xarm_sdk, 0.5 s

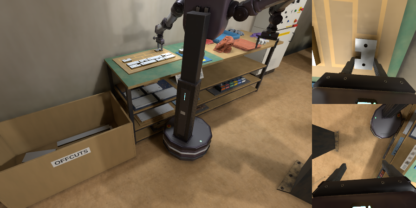R 301 -412 1138, 0 0 -100, 0 100 0, 110. L 425 648 871, 0 0 -100, 37 93 0, 54. Base. Camera -1300 -498 1635, 65 46 -61, 57 -82 0
right.set_servo_cartesian([301.2, -412.0, 1137.6, 179.9, -0.2, 180.0])
right.set_gripper_position(850)
left.set_servo_cartesian([425.4, 648.5, 870.9, -179.9, -0.2, 158.1])
left.set_gripper_position(416)
base.move(0.0, 0.0, 0.0)

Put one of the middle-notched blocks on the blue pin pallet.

right.set_servo_cartesian([301.2, -411.3, 1137.9, 180.0, -0.2, 180.0])
left.set_servo_cartesian([450.5, 630.5, 915.1, -180.1, -0.1, 172.3])
left.set_gripper_position(339)
base.move(-0.2, 0.0, 0.0)
